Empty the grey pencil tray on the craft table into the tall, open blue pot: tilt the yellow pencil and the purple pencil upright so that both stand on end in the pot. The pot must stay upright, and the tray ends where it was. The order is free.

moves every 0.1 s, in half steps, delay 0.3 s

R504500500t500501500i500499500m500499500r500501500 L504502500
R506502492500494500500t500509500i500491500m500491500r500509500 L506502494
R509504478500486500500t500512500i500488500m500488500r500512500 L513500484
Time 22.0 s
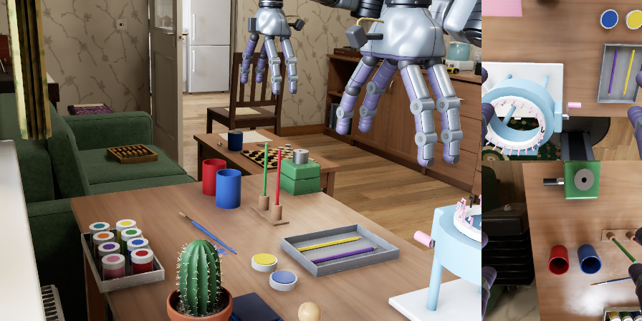C517 R518547570500600500542500409152t522413676i522587676m478587676r478413676e600497641 L555545429500600500458500591151t522588676i522412676m478412676r478588676e659495399

R514504453500470500500t500511500i500489500m500489500r500511500 L523500465
R521506429500452500500t500508499i500490499m500490499r500510499 L528500451
R525510411500436502500t500505500i500489500m500489500r500511500 L524502453
R526512401500422500500t500505500i500489500m500489500r500511500 L519502465
R526514403500416500500t500506500i500488500m500488500r500512500e447476432 L511502482
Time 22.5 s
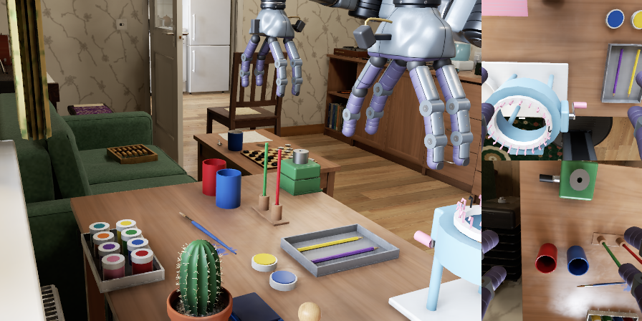C517 R520548563500600500557500418130t522425676i522574676m478574676r478426676e599496640 L558545424500600500458500591151t522588676i522412676m478412676r478588676e662495397

R523514409498414500500t500508500i500489500m500489500r500511500 L504502494
R523512415498414500500t500508500i500489500m500489500r500511500
R523514415498414500500t500508500i500488500m500488500r500512500
R523516417500414500500t500509500i500488500m500488500r500512500
R523516419500412500500t500509500i500495500m500495500r500505500
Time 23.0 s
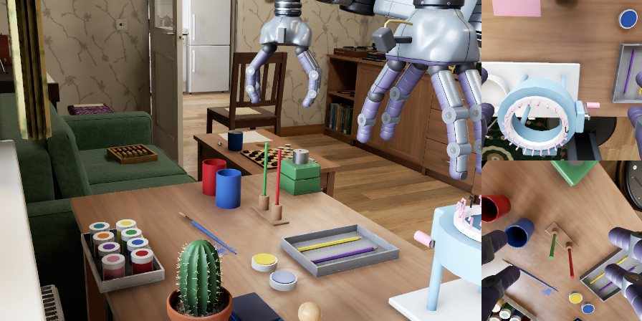C517 R526551537500600500598500479103t522436676i522557676m478557676r478443676e589492628 L561545417500600500458500591151t522588676i522412676m478412676r478588676e667495394

R523518419498412502500t500509500i500495500m500495500r500505500e463496427
R521522421498414500500t500509500e465498425
R521524421498414500500t500502499i500495499m500495499r500505499e465506419
R523530421500412500500t500511499i500481497m500481497r500519497e469510421
R521536421500412502500t500502500i500497500m500497500r500503500e471514417
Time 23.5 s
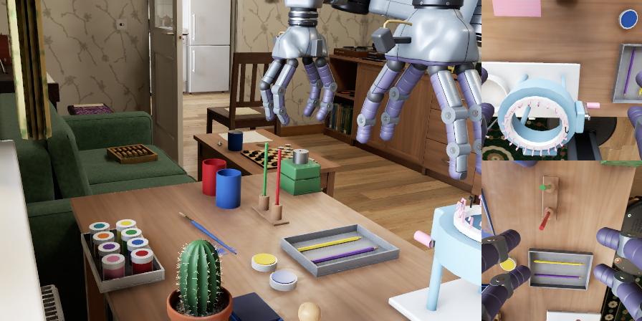C517 R532556514500600500581500558077t522449676i522546676m478546676r478454676e581491614 L561545417500600500458500591151t522588676i522412676m478412676r478588676e667495395

R521540419498414502500t500512499i500489498m500489498r500511498e473518415
R523554419498416500500t500499500i500510501m500510501r500490501e475528411
R523566421498418500500e479532411
R519582429498428500500t500496501
R516594437498442502500
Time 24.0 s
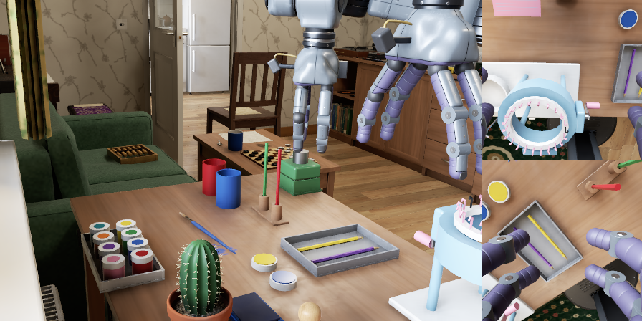C517 R537565492500600501513499599055t522460675i522534675m478534675r478466675e575492597 L561545417500600500458500591151t522588676i522412676m478412676r478588676e667495395

R514598453498462502500 L502500502
R511594470498480502500
R505574484498492502500
R504552496 L504500502
R502528500
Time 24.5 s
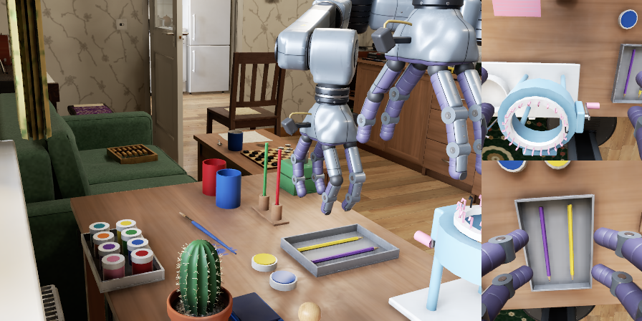C517 R542589475500600501460500591068t522457676i522543676m478543676r478457676e571501579 L561545417500600500458500591151t522588676i522412676m478412676r478588676e667495395

hold
hold
R502500502500500500500
hold
hold
L506502502
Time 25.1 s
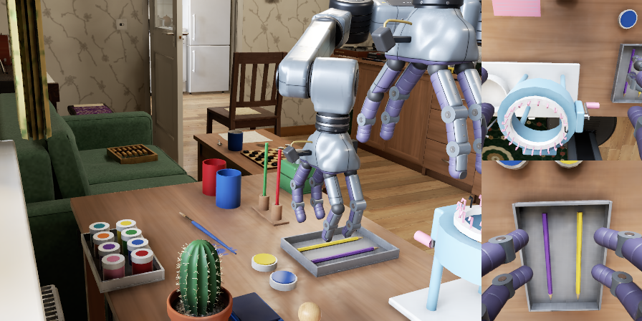C517 R542598474500600500458500591068t522457676i522543676m478543676r478457676e571507576 L561545418500600500458500591151t522588676i522412676m478412676r478588676e667495395

hold
hold
hold
R504514502
R504528504
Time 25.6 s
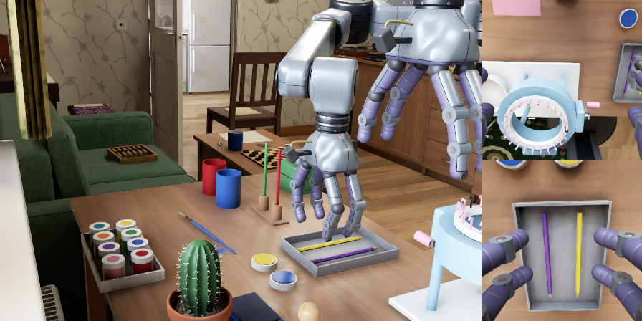C517 R542598474500600500458500591068t522457676i522543676m478543676r478457676e571507576 L561545418500600500458500591151t522588676i522412676m478412676r478588676e667495394

R504542504
R502548502
R504544502
R504534502500500500500
R502520502
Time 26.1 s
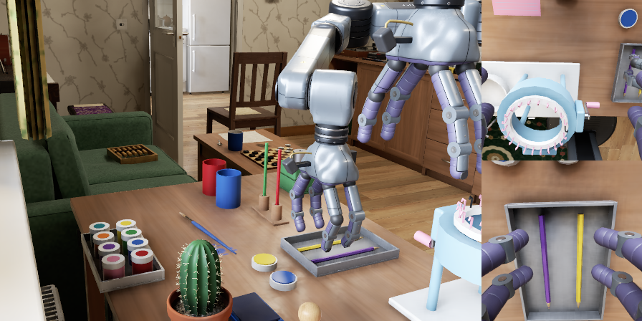C517 R542606474500600500458500591068t522457676i522543676m478543676r478457676e571510575 L561545418500600500458500591151t522588676i522412676m478412676r478588676e667495394

R502512502
hold
hold
Rt500504500i500496500m500496500r500504500
Rt500505500i500495500m500495500r500505500
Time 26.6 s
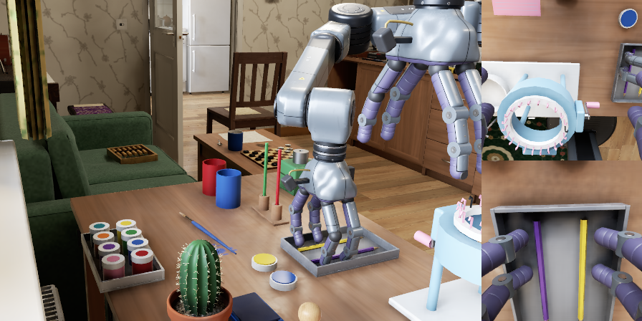C517 R542611474500600500458500591068t522457676i522543675m478543676r478457675e571513574 L561545418500600500458500591151t522588676i522412676m478412676r478588676e667495394

Rt500505500
Rt500505500i500496500m500495500r500505500
Rt500505500i500496500m500495500r500504500
Rt500505500i500496500r500504500
Rt500505500i500496500m500495500r500504500
Rt500505500i500496500m500496500r500504500
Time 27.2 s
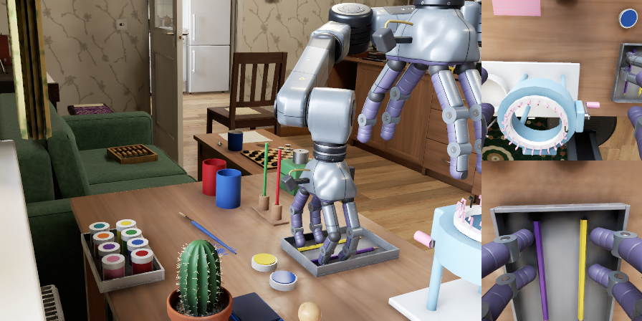C517 R542611474500600500458500591058t522462676i522539676m478539676r478461676e571513574 L561545418500600500458500591151t522588676i522412676m478412676r478588676e667495394

Rt500505500i500496500m500496500r500504500
Rt500505500i500496500m500496500r500504500
Rt500505500i500496500m500496500r500504500
Rt500505500i500496500m500496500r500504500
Rt500505500i500496500m500496500r500504500
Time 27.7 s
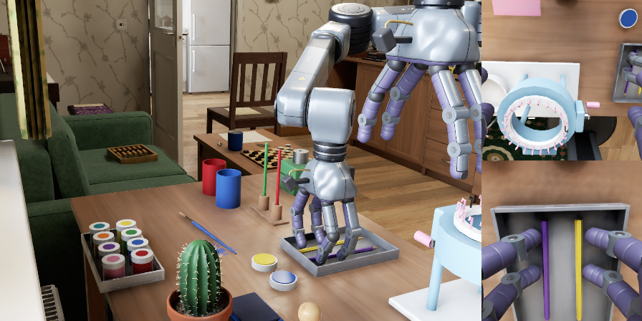C517 R542611474500600500458500591044t522470676i522533676m478532676r478467676e571513574 L561545418500600500458500591151t522588676i522412676m478412676r478588676e667495394

Rt500505500i500496500m500496500r500504500
Rt500505500i500496500m500496500r500504500
Rt500505500i500496500m500496500r500504500
Rt500505500i500496500m500496500r500504500
Rt500505500i500496500m500496500r500504500
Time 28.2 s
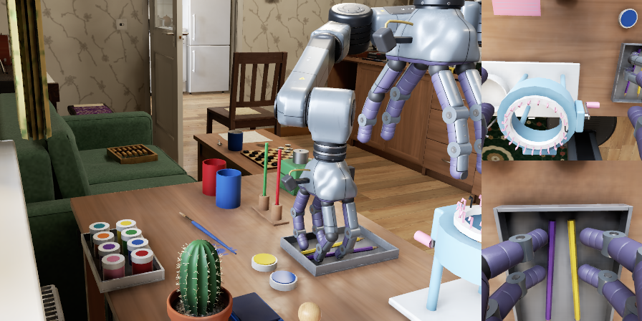C517 R542611474500600500458500591031t522478676i522528676m478527676r478473675e571513574 L561545418500600500458500591151t522588676i522412676m478412676r478588676e667495394

Rt500505500i500496500m500496500r500504500
Rt500505500i500496500m500496500r500504500
Rt500505500i500496500m500496500r500504500
Rt500505500i500496500m500496500r500504500
Rt500505500i500496500m500496500r500504500
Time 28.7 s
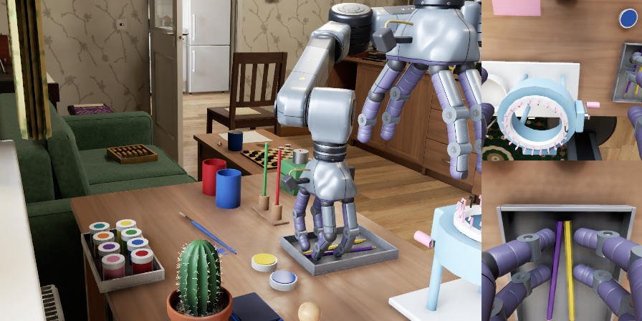C517 R542611474500600500458500591018t522485676i522522675m478521676r478478675e571513574 L561545418500600500458500591151t522588676i522412676m478412676r478588676e667495394

Rt500500499i500501500m500496500r500504500
Rt500499500m500496501r500504501
Rt500499499m500499500r500504500
Rt500502500i500498500m500499500r500501500
Rt500506497i500491497m500492496r500507496
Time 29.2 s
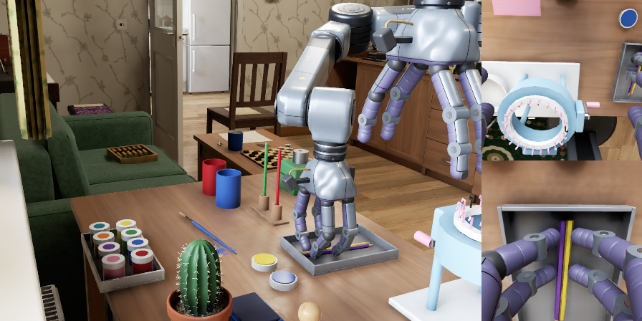C517 R542611474500600500458500591011t522490677i522519676m478516676r478484676e571513574 L561545418500600500458500591151t522588676i522412676m478412676r478588676e667495394

Rm500492497r500507497
R502494500t500506498m500492497
R502486500t500504499
R504478500
R502468500t500502499i500497499m500495498r500504498e499492482
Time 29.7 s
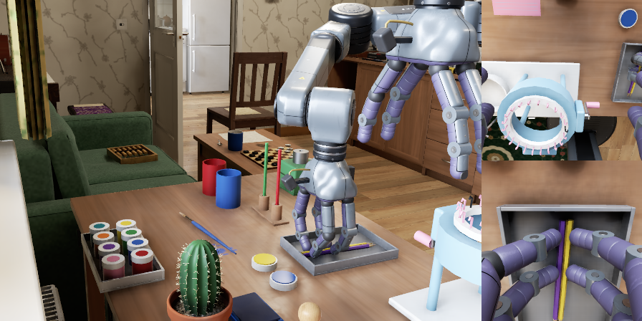C517 R542611474500600500458500591005t522492674i522516675m478512675r478488675e571513574 L561545418500600500458500591151t522588676i522412676m478412676r478588676e667495394

R502462502t500503499i500496499m500494498r500506498e499486482
R502462502t500504498i500495498m500493497r500507497e499490482
R502476502t500505498i500494498m500491497r500508497e499502482
Rt500505497i500493497m500490495r500509496
Rt500506497i500493497m500489495r500510496
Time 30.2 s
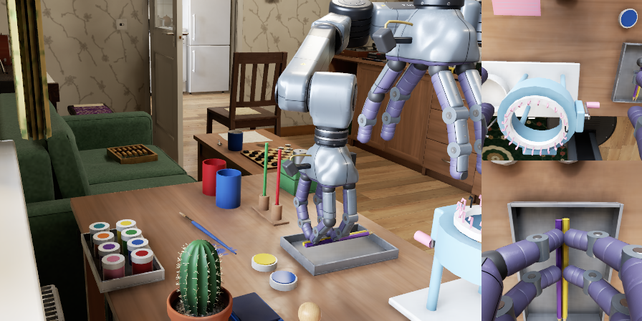C517 R542602474500600500458500591000t522495674i522511673m478510674r478490674e571508575 L561545418500600500458500591151t522588676i522412676m478412676r478588676e667495394

R502500500t500507497i500492497m500487494r500511495
Rt500507496i500491496m500486493r500512494
Rt500508496i500490496m500485493r500513494
R504502502t500509495i500489495m500484492r500514493
R506502502t500510495i500488494m500482491r500515492
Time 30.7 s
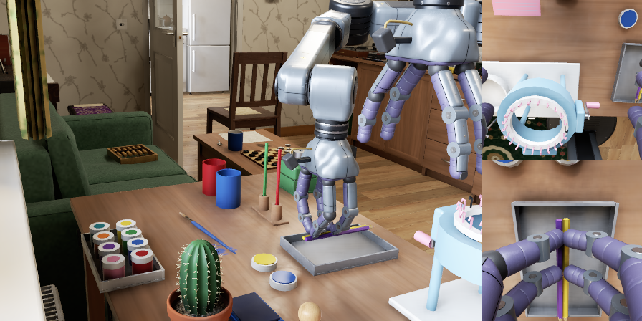C517 R542601474500600500458500591000t522495674i522510673m478511675r478491674e571508575 L561545418500600500458500591151t522588676i522412676m478412676r478588676e667496394

Ri500487494m500481491r500516492
Rt500511494i500486493m500480490r500517491
Rt500512494i500485493m500479489r500518491
Rt500513493i500484492m500478488r500519490
Ri500483492m500477488r500520489
